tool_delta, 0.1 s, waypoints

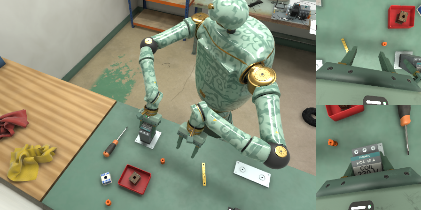R -81 941 550, -20 89 -42, -90 0 44, 56. L 102 847 404, -22 92 -31, -80 1 59, 65. Base. Camera 1006, -2 79 61, 100 2 0

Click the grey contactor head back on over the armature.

R500500499501500500490 L500500499 B500500499
